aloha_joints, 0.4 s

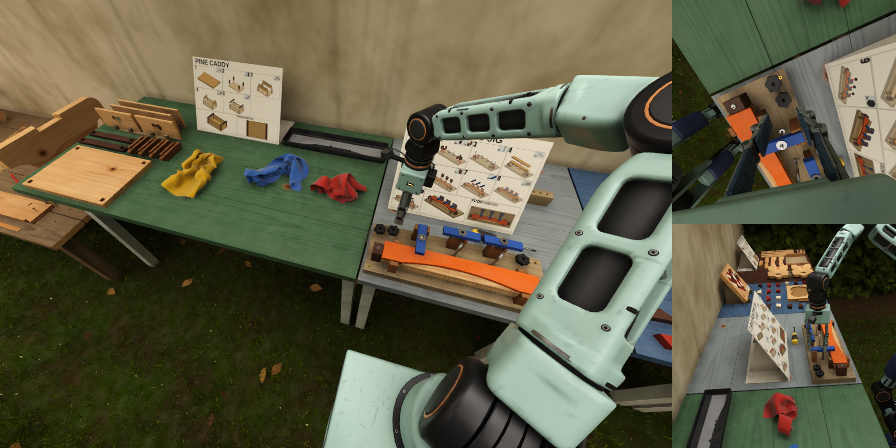R joints 29 51 58 101 -52 58 -32, 520 104 941, 0 0 -100, 99 -14 0, 46. Torso joints 401. Base. Camera -8 155 1529, 58 16 -80, 27 -96 0
[0.501, 0.896, 1.018, 1.769, -0.899, 1.020, -0.561, 0.34, 0.401, 0.000, 0.000, 0.000]

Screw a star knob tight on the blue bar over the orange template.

[0.448, 0.979, 0.955, 1.761, -0.980, 0.959, -0.628, 0.34, 0.401, 0.000, 0.000, 0.000]
